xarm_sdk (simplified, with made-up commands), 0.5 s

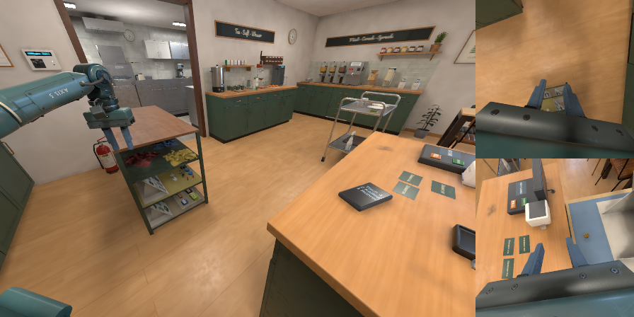R 505 -660 1161, 53 -36 -77, -56 -83 1, 43. L 503 501 1074, 1 -1 -100, -41 91 -1, 34. Base. Camera 116 20 1310, 84 18 -51, 21 -98 0
right.set_servo_cartesian([505.1, -660.3, 1160.6, 179.4, -39.9, -33.5])
right.set_gripper_position(336)
left.set_servo_cartesian([502.8, 500.8, 1074.0, -179.2, 0.2, -155.9])
left.set_gripper_position(261)
base.move(0.0, 0.0, 0.0)

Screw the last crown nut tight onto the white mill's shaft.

right.set_servo_cartesian([490.6, -734.5, 1089.8, 178.7, -45.5, -35.2])
right.set_gripper_position(312)
left.set_servo_cartesian([504.1, 499.9, 1073.7, -179.3, 0.2, -155.9])
base.move(1.1, -0.3, 0.0)
